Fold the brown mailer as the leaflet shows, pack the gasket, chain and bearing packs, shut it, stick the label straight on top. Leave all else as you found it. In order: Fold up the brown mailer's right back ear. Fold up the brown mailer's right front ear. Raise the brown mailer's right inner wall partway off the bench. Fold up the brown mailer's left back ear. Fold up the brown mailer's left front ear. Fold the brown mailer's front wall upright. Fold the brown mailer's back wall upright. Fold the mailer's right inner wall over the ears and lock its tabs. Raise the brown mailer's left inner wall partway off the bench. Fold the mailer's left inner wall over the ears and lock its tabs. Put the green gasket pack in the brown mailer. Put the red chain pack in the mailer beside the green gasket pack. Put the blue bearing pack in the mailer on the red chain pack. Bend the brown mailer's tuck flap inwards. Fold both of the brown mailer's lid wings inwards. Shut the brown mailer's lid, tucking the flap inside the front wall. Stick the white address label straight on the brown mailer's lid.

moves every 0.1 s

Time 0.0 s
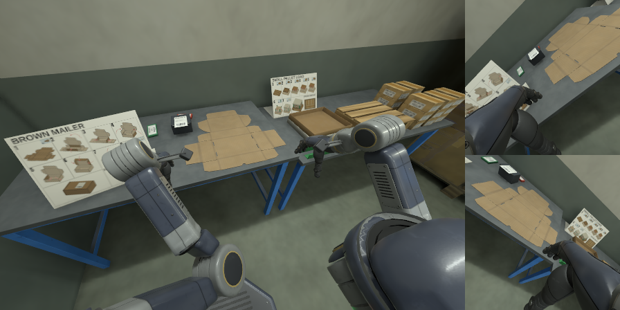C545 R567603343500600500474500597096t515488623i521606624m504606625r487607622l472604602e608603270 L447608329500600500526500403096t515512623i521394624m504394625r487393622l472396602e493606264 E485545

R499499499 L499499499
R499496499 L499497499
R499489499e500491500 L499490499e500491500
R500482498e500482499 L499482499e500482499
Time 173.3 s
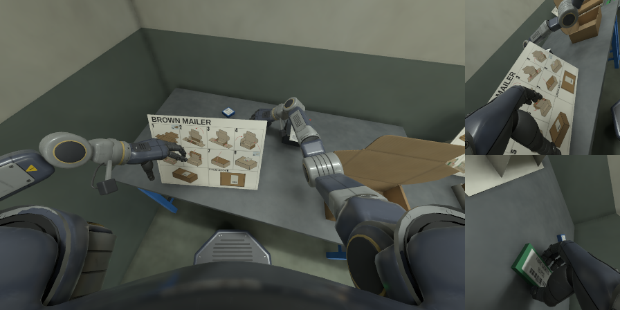C558 R539658398506591540401500516051t515516624i521583625m504582625r487576621l472577610e567603301 L449612308508600506419510443096t515512623i521396625m504394625r487393621l472395602e375545234 E500557

R501487499e506498500 L501500497
R501473499t501529493i499480497m501489498e509497500 L501500495
R500458499e509494502 L501499493
R500449496 L501499493
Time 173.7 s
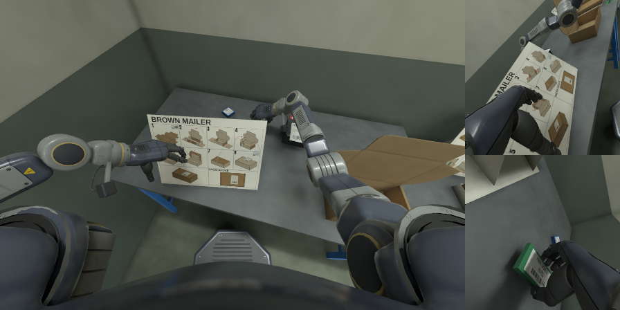C558 R539648398506591540401500516050t515517624i521583625m504580625r487576621l472577610e570602300 L449612306508600506419510443096t515512623i521396625m504394625r487393621l472395602e375545232 E500557

R504450486499502501500 L501499493
R508458474497504502500 L501499493
R511470462495505503500 L501499494
R513479453495505504500 L501500494
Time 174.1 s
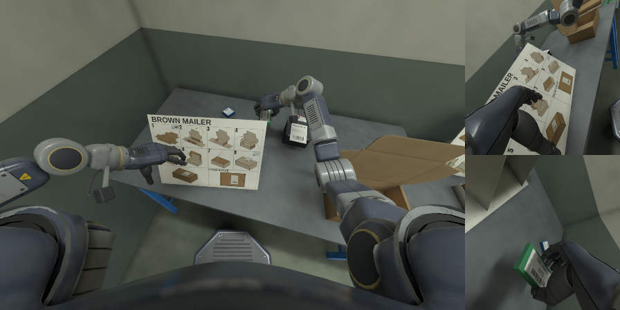C558 R542629387506593537402498521050t514517624i521583625m504581625r487576621l472577610e576606295 L449612304508600506419510443096t515512623i521396625m504394625r487393621l472395602e375544230 E500557

R514482450495506504500 L501500494
R514482450494506504500 L501499494
R514483451494506504500 L501499493
R514483451494506504500 L501500493
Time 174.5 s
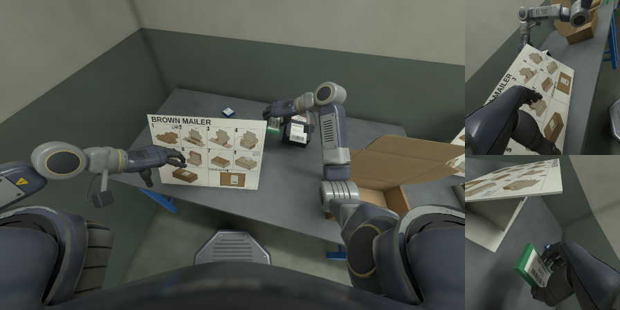C558 R548622366504595530405494530050t514517624i521583625m504581625r487576621l472577610e580615283 L449612302508600506418510443096t515512623i521396625m504394625r487393621l472395602e376544227 E500557

R514483450494506504500 L500500494
R514483450494506504500 L500500494
R512483450494506504500t503529493i499479497 L501499494
R510484450494506504500e504507481 L501499494
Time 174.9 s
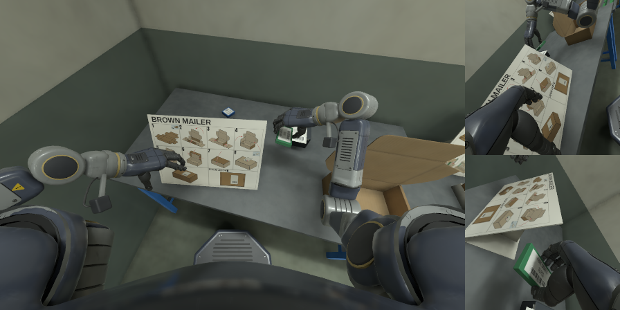C558 R553614344500597522408491539050t514517624i521583625m504581625r487576621l472577610e580621273 L449612300508600506419510443096t515512623i521396625m504394625r487393621l472395602e376544225 E500557

R503486449493507504500e509506478 L501500494
R495490449493507504500e510505475 L501500494
R484495451493507505500e507506473 L500499494
R474499454493507505500e502507472 L500499493
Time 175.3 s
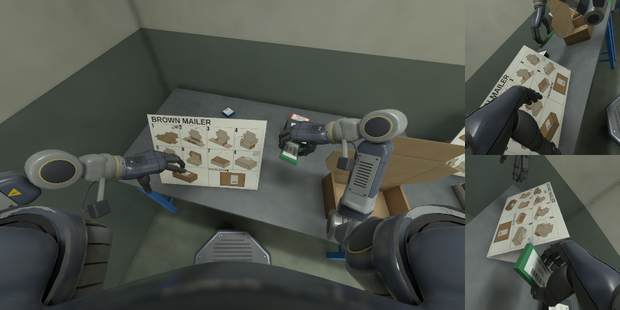C558 R551610322496599514414490550050t515517624i521583625m504580625r487576621l472577610e583624262 L449612297508600506419510443096t515512623i521396625m504394625r487393621l472395602e377544222 E500557

R466503459493506505500e497507474 L501500493
R464506467494505504500e494507477 L501500494
R477504481497503503500e496504487
R492501493 L500500499501501500500
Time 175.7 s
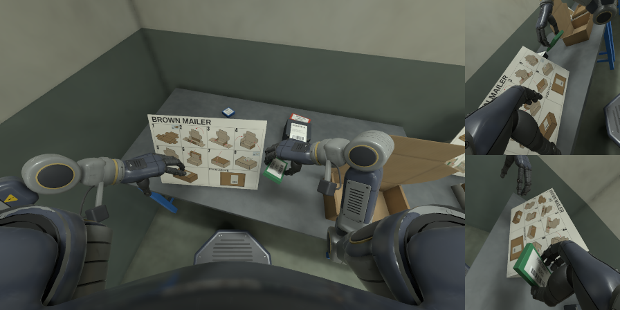C558 R538612308492599507419490557050t515517624i521583625m504580625r487576621l472577610e581626253 L450612296508599506419510443096t515512623i521396625m504394625r487393621l472395602e378544220 E500557

hold
L501499499500500500500
hold
Rt504529493i498479497
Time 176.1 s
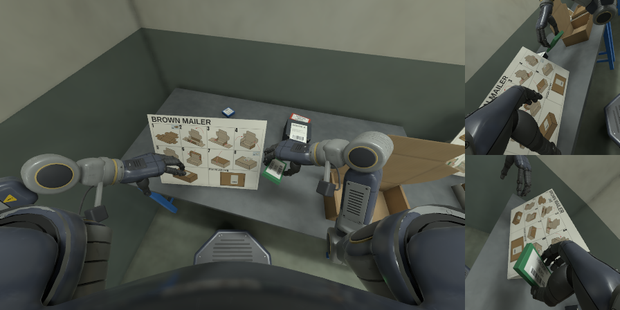C558 R537612308491599507419489557050t515517624i521583625m504580625r487576621l472577610e581626252 L450612296508599506418510443096t515512623i521396625m504394625r487393621l472395602e378545220 E500557

B500498498
B501491490
B503480478
B505467465
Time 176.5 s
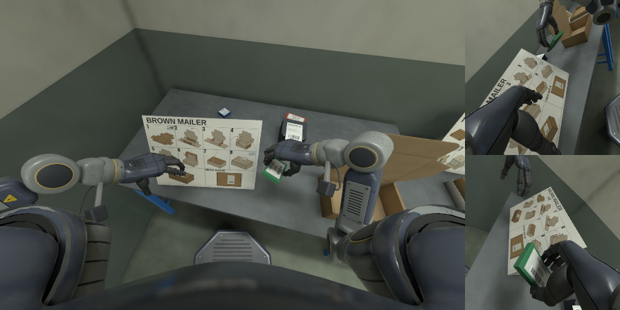C558 R538611308492599507419490557050t516517624i520583625m504580625r487576621l472577610e584626252 L450612296509599506418511443096t515512623i521396625m504394625r487393621l472395602e381545222 E500557

B506456454
B506448445
B507443438
B507439434
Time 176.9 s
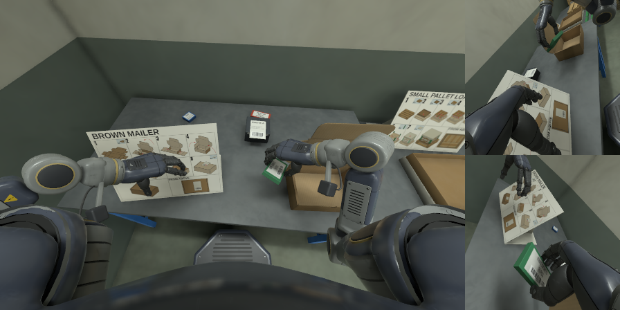C558 R538612308491599506419489557050t516517624i520583625m504580625r487576621l472577610e581626252 L450612295508599506418510444096t515512623i521396625m504394625r487393621l472395602e378544219 E500557

R499499498500500500500 B506437433
R500499498t501529493m502492499 B506438434
B506442437
B506449444
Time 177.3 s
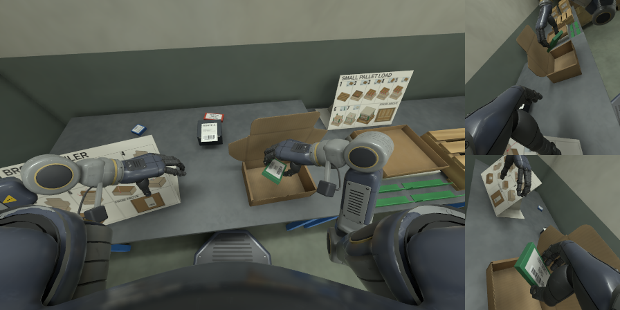C558 R537612307491599506419489557050t516517624i520583625m504580625r487576621l472577610e580626252 L449611295508599506418510443096t515512623i521396625m504394625r487393621l472395602e377545219 E500557

B505457453
B504467464
B503478476
B502490489
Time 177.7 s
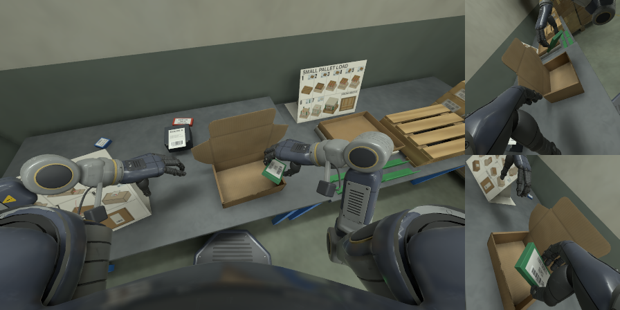C558 R536612307491599506419489557050t515517624i520583625m504580625r487576621l472577610e579626252 L449611295508600506418510443096t515512623i521396625m504394625r487393621l472395602e376545219 E500557

hold
hold
hold
hold
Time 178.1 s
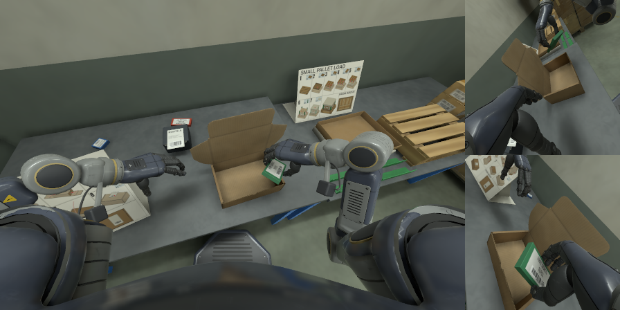C558 R537611308491599506419489557050t515517624i520583625m504580625r487576621l472577610e581626253 L450612296509599506418510443096t515512623i521396625m504394625r487393621l472395602e379545220 E500557

hold
hold
hold
hold
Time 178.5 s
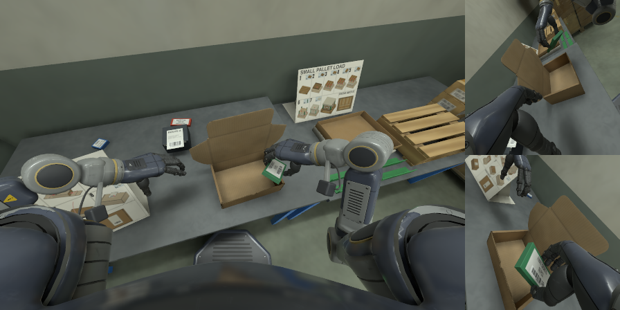C558 R537612308491599506419489557050t515517624i520583625m504580625r487576621l472577610e581626253 L450612296508599506418510443096t515512623i521396625m504394625r487393621l472395602e378545220 E500557

hold
hold
hold
hold
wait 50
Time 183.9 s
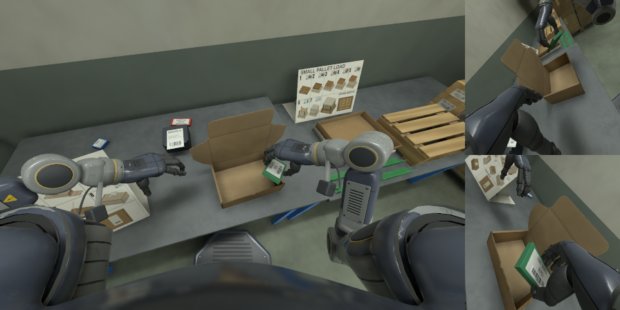C558 R537612308491599506419489557050t515517624i520583625m504580625r487576621l472577610e581626253 L450612296508599506418510443096t515512623i521396625m504394625r487393621l472395602e378545220 E500557

R497504502503493499500
R494509505506487498500
R493511506507485497500
R493510506508484497500
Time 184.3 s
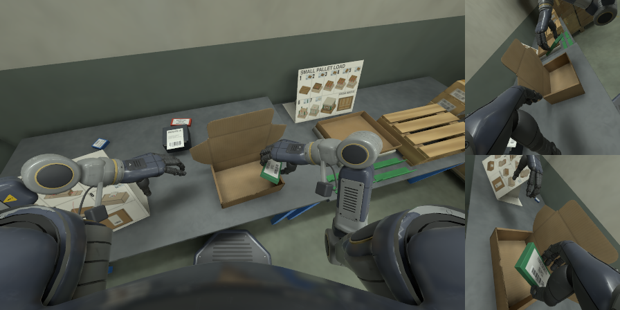C558 R535614310492599511412488546050t515517624i520583625m504580625r487576621l472577610e579627252 L450612296508599506418510443096t515512623i521396625m504394625r487393621l472395602e378545220 E500557

R493510505508484497500
R493511505508485497500
R494511506507485497500
R494510506507484497500t501529493i500478496m500491498
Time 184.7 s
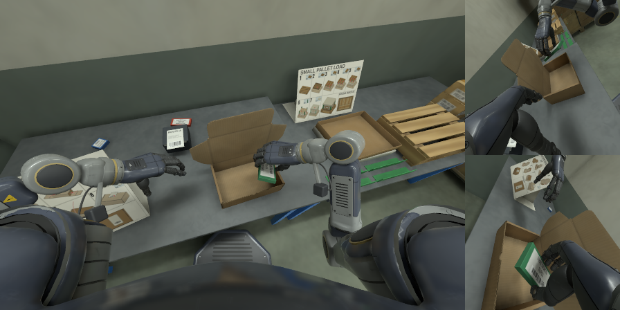C558 R532620313494597521402489519050t515517624i520583625m504580625r487576621l472577610e579627252 L450612296508599506418510443096t515512623i521396625m504394625r487393621l472395602e378545220 E500557

R494510506508484497500
R494511506508485498500
R494511506507485498500
R494511506507485497500
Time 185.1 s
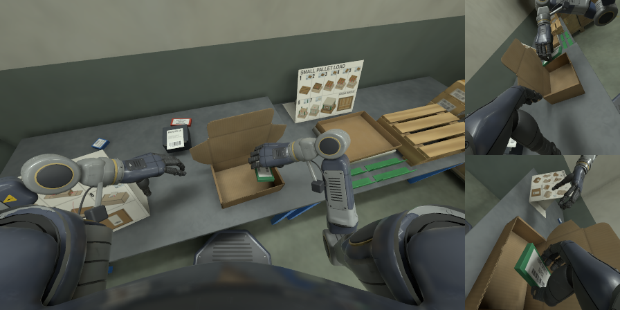C558 R529625317491595531400493494050t514517624i521582625m504580625r487576621l472577610e579627253 L450612295508599506418510443096t515512623i521396625m504394625r487393621l472395602e378545220 E500557

R494511505507485497500
R495512505507485497500e506497504
R496520504506488498500e500501496
R497527503504493499500
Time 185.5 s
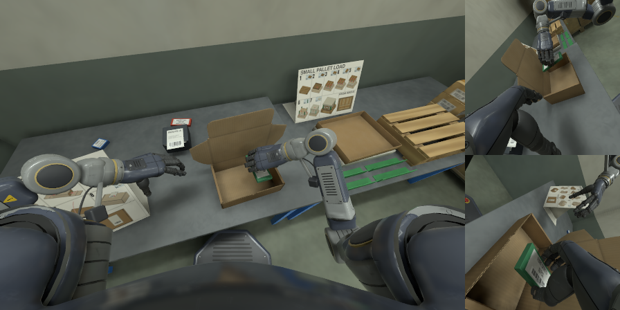C558 R526630320489592537403499474050t514517624i521582625m504580625r487576621l472577610e581626254 L450612295508599506418510443096t515512623i521396625m504394625r487393621l472395602e378545219 E500557

R498519501502497500500
hold
hold
Rt504529493i499479497
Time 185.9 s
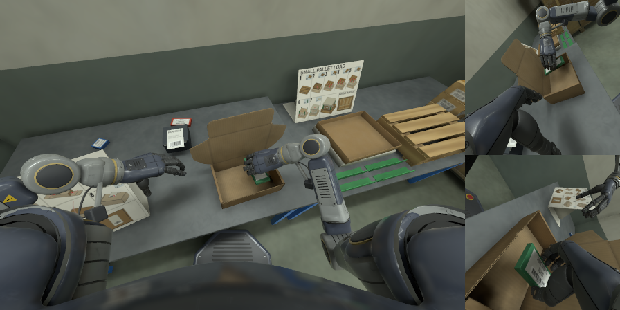C558 R526636320487591539405499470050t514517624i521582625m504580625r487576621l472577610e578628251 L450611295508599506418510443096t515512623i521396625m504394625r487393621l472395602e378545219 E500557

hold
hold
hold
hold
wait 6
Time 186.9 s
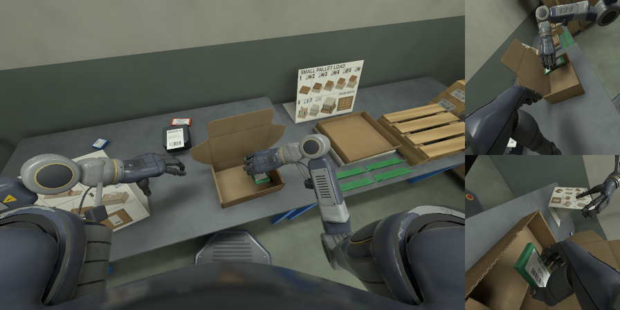C558 R526636320487591539405499470050t516517624i521583625m504580625r487576621l472577610e578628251 L450611295508599506418510443096t515512623i521396625m504394625r487393621l472395602e378545219 E500557

R500512500
R500525500
R500529499
R500528498
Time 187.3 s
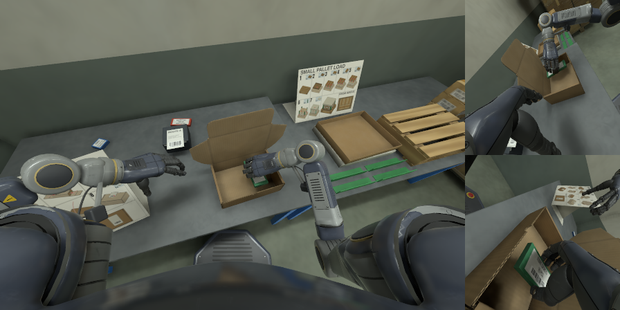C558 R525645321487591539405499470050t516517624i521583625m504580625r487576621l472577610e572630246 L450611295508599506418510443096t515512623i521396625m504394625r487393621l472395602e378545219 E500557

R500526499
R500523499
R501517499
R501511499t502526494i498482497m501493499
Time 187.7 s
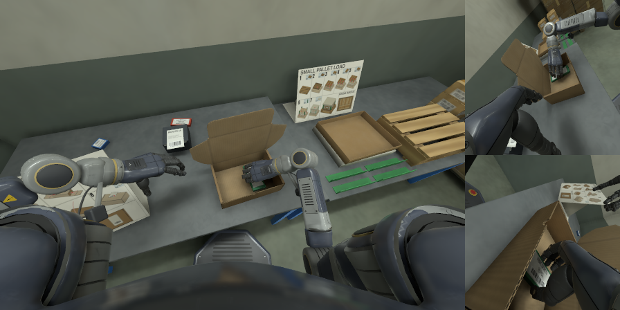C558 R525655321487591539405499470050t516517624i521583625m504580625r487576621l472577610e563632241 L450611296508599506418510443096t515512623i521396625m504394625r487393621l472395602e378545220 E500557

R501506499t501522496i498485498m501494500
Rt500515498i499489499m501496500
Rt500505500i500496500m500499500
Rt500499500i501501500m500501500r500501500l500501500
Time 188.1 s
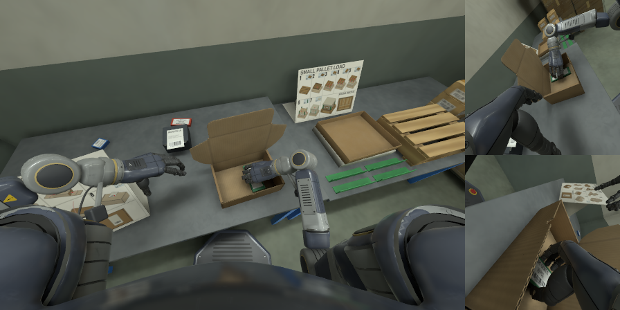C558 R525657321487591539405499470051t516515625i521583625m504580624r487576621l472577610e562632241 L450612296508599506418510443096t515512623i521396625m504394625r487393621l472395602e378545220 E500557

Rt500499500i501502500m500503500r500503500l500503500
hold
Rt500498500i500502500m500504501r500503500l500503500
Rt500497500i500504500m500505501r500504500l500503500
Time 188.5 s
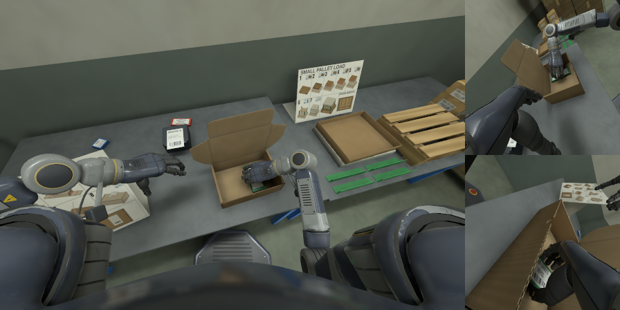C558 R525657321487591539405499470055t516513625i522585625m504582624r487578621l472580610e562632241 L450612296508599506418510443096t515512623i521396625m504394625r487393621l472395602e378545220 E500557

Rt500497499i500503500r500503500
Rt500493499i500502500m500504500r500507500l500506500
Rt500495500i500499500m500501500l500506500
R500497499r500505500l501503500
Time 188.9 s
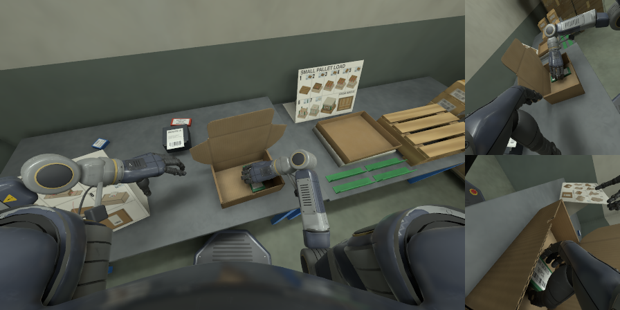C558 R525657321487591539405499470066t516507624i522588626m504587625r487586622l472588610e562632241 L450611296508599506418510443096t515512623i521396625m504394625r487393621l472395602e378545220 E500557

R501487499t499499500l501502499
R501475499
R501466499e532493517
R501459499
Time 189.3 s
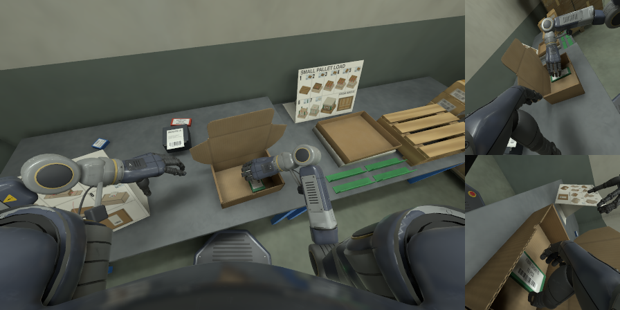C558 R525647321487591539405500470066t515506624i522587625m504587625r487588622l473589609e571630245 L450612296508599506418510443096t515512623i521396625m504394625r487393621l472395602e378545220 E500557

R501456499500500500500
R500458499
R500473499
hold
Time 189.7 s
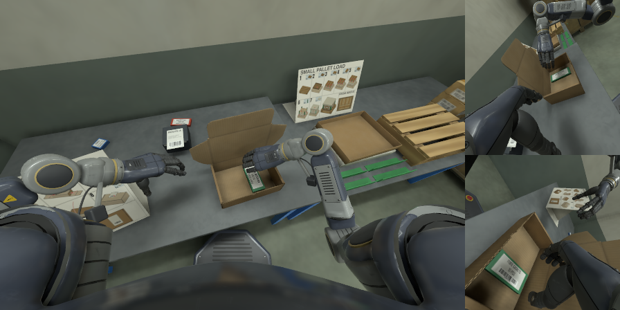C558 R525631320488591539405500470066t515506624i522587625m504587625r487588622l473590609e582626255 L450612295508599506418510443096t515512623i521396625m504394625r487393621l472395602e378545219 E500557

hold
hold
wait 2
R501500500
hold
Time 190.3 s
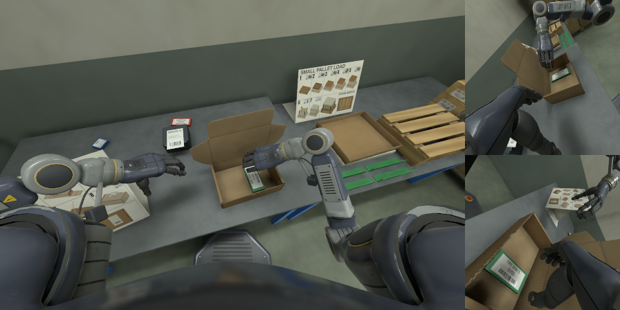C558 R525631321487591539405500470066t515506624i522587625m504587625r487588622l473590609e582626255 L450612295508599506418510443096t515512623i521396625m504394625r487393621l472395602e378545219 E500557

hold
R500500499
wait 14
L501499501
L501497505502500499500
L501495512504500497500e498502506
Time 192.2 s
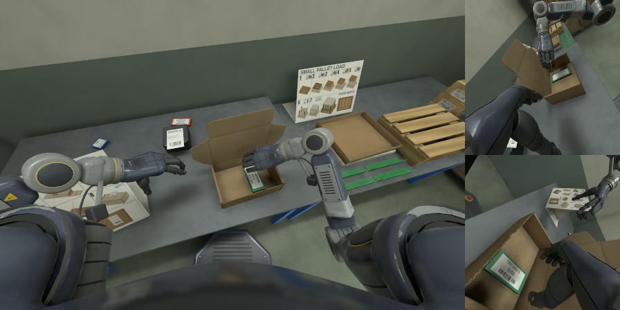C558 R525631321487591539405500470066t515506624i522587625m504587625r487588622l473590609e582626255 L450611297509599507418511444096t515512623i521396625m504394625r487393621l472395602e378545220 E500557

L501492520505500495500e496501511
L502489528507499493500e495503515
L502485536509498492500e494505518
L500482543511498491500e494506523
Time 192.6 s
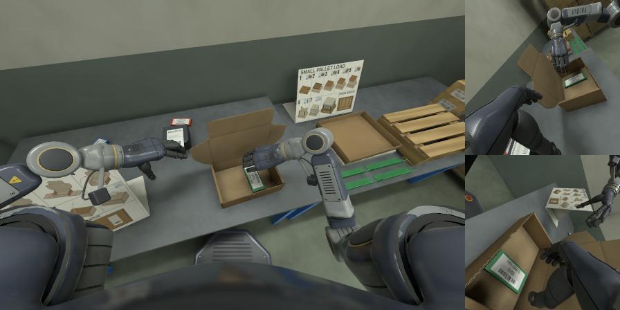C558 R525631321487591539405500470066t515506624i522587625m504587625r487588622l473590609e582626255 L451607307517597516420523444096t515512623i521396625m504394625r487393621l472395602e376546227 E500557

L498478551514496490500e494507524
L496476557515494490500e495508529
L493473563515492490500e496508533
L488472569516489491500e497509535
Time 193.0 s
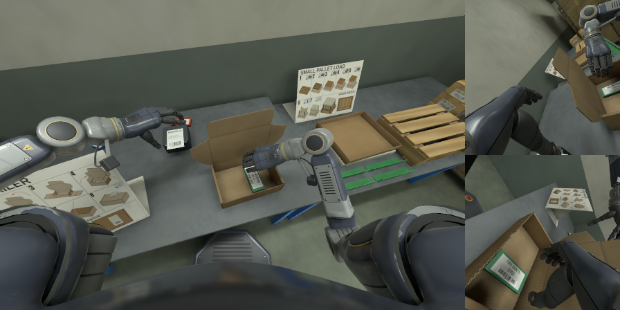C558 R525631321488591539405500470066t515506624i522587625m504587625r487588622l473590609e582626255 L449595336530587539431548446096t515512623i521396625m504394625r487393621l472395602e374549240 E500557

L483472573516485491500e500510538
L478474574514483492500e502510539
L473479574512480494500e505512542
L469485572510478496500e507513543
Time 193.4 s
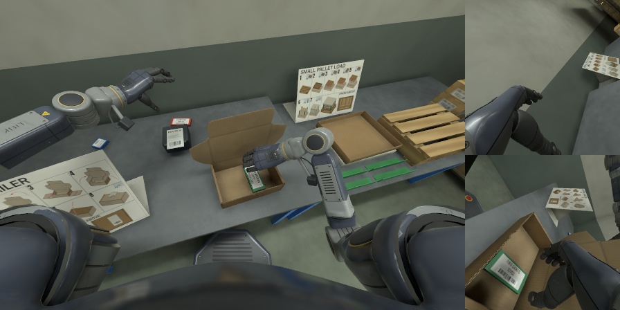C558 R525631320487591539405500470066t515506624i522587625m504587625r487588622l473590609e582626255 L439584370527573563452566443096t515512623i521396625m504394625r487393621l472395602e375553257 E500557

L467493568506477497500e510513542
L466502563501476498500e513512543
L468511556497477499500e516512541
L473522546492478500500e519515539
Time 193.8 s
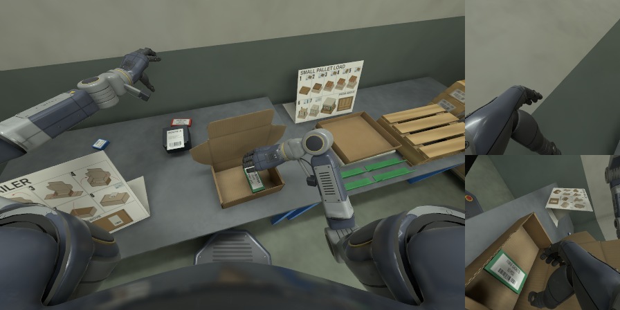C558 R525631320488591539405500470066t515506624i522587625m504587625r487588622l473590609e581626255 L424585399506572570476569431096t515512623i521396625m504394625r487393621l472395602e380557275 E500557

L478529537488480501500e522515539
L485535528485483502500e524512537
L493540520483486501500e525512533
L500541512481489500500e526513530
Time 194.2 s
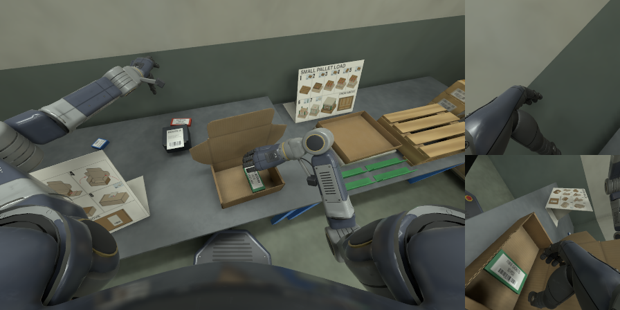C558 R525631320487591539405500470066t515506624i522587625m504587625r487588622l473590609e582626255 L416601412489585551495551414096t515512623i521396625m504394625r487393621l472395602e390562290 E500557

L507541505480493499500e526511527
L512539499481496499500e525507525
L516535495482498499500e524507521
L518529493483500498500e523508518
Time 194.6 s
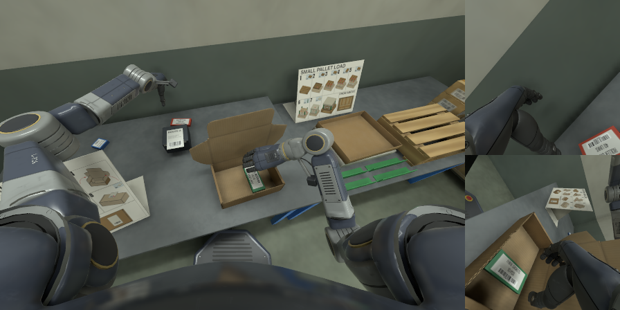C558 R525631320487591539405500470066t515506624i522587625m504587625r487588622l473590609e581626254 L420619411488597523503523403096t515512623i521396625m504394625r487393621l472395602e401566300 E500557

L519525492486501497500e520506515
L518521492488501498500e518504511
L515515492490502498500e515503510
L512510493493502498500
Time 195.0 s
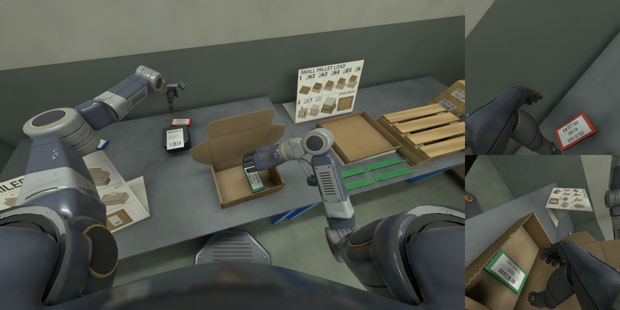C558 R525631320487591539405500470066t515506624i522587625m504587625r487588622l473590609e581626254 L428629408492600503501504400096t515512623i521396625m504394625r487393621l472395602e408567305 E500557

L507505495496501499500
L503501497
hold
L501499499
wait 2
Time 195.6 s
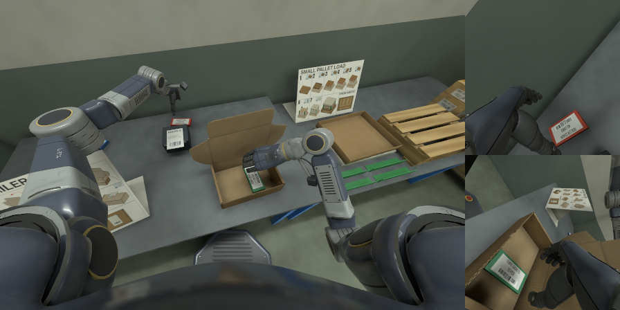C558 R525631320487591539405500470066t515506624i522587625m504587625r487588622l473590609e581626255 L430631407493600500500500400096t515512623i521396625m504394625r487393621l472395602e409568306 E500557

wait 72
L500503498t500498501i500501500m500502500r500503500l500502501
L501506498t500496501i500503501m500504500r500505500l500503502
L501507498500500501500t500492502i500501500m500501500
L501506498t500488502i500501500m500501500r500504500l500503502
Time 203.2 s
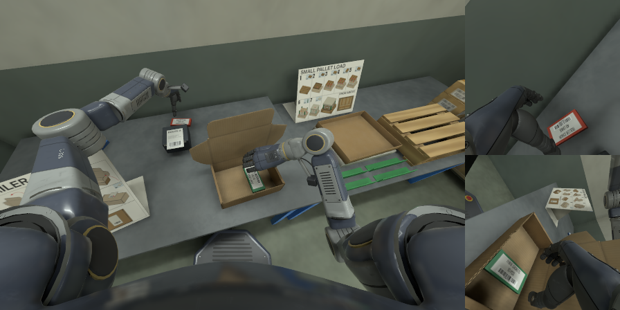C558 R525631320487591539405500470066t515506624i522587625m504587625r487588622l473590609e581626255 L430633406492600500500500400095t515508624i521400626m504397625r487398621l472398604e409569306 E500557

L500506498500500501500t500497500m500504500r500503500
L501507498t500499500m500505500r500505500l501503502
L501507498m500505500
L501507498500500501500i500500498m500505500r500505500l500504502
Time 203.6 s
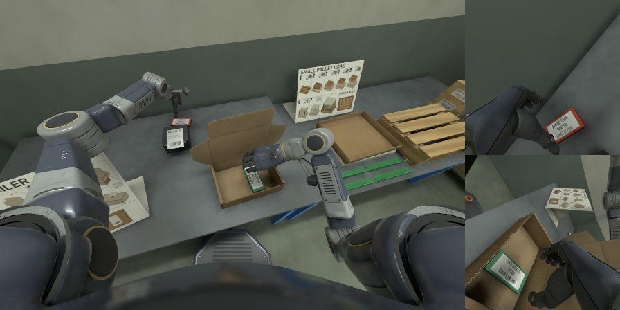C558 R525631320487591539405500470066t515506624i522587625m504587625r487588622l473590609e581626255 L430636406492600500500500400086t515503625i521405627m504401625r487402621l472402606e410571306 E500557

L501507497i501501498m500505500r500503500l500502501
L501506497501499501500t500499499i500505498m500505500r500504500l500503501
L500506498t500501500i500497500m500502500
L500506498500500501500t500493501i500501501m500504500
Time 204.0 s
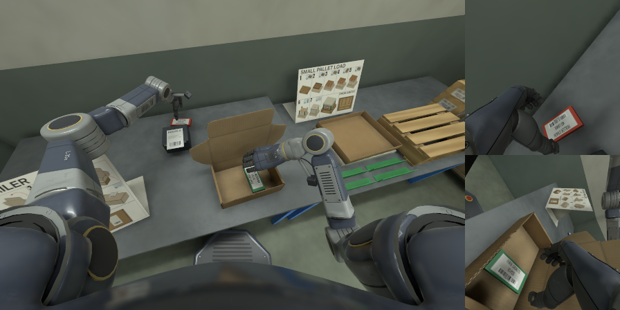C558 R525631320487591539405500470066t515506624i522587625m504587625r487588622l473590609e581626255 L430640406490600500501500400081t515502625i521406626m504407625r487407621l473407608e410572306 E500557

Lt500498499i500502500m500502500
Lt500501499i500502499
Lt500502498i500501499
Lt500501500i500499500
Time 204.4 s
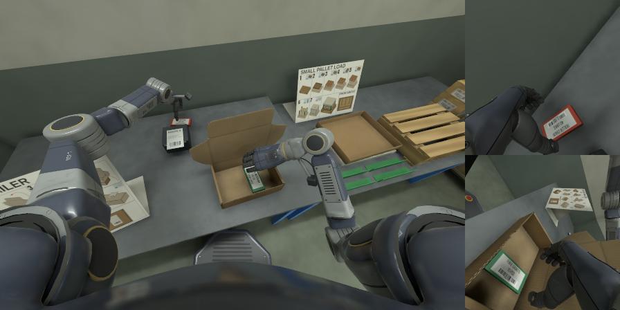C558 R525631320487591539405500470066t515506624i522587625m504587625r487588622l473590609e581626255 L430641405490599500501500400077t515501625i521408625m504409625r487408621l473407608e411573306 E500557

L500502499t500492501i500503501m500502500r500501500
L500513499t500498500i500502500m500501500e506505502
L501525499t500492500i500505500m500502500r500501500l500501501e511512503
L500531499t500501499i500500499m500499500e513516502
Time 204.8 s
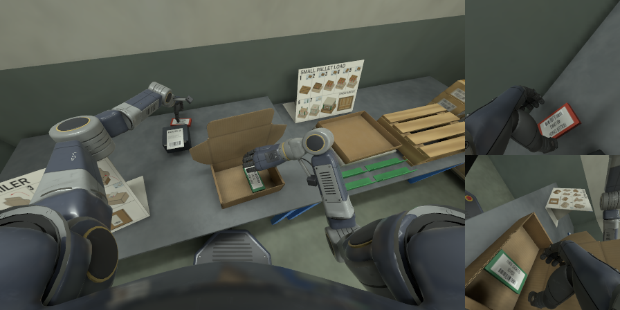C558 R525631320487591539405500470066t515506624i522587625m504587625r487588622l473590609e581626255 L430647406490599500501500400070t515496625i521411626m504410625r488408621l473407608e413575307 E500557

L500530499t500496500i500502500m500503500r500503500l500502501e514516502
L500524498t500489500i500506500m500505500l500502501
L501516498t500497500i500502500m500501500
Lt500504500i500498500
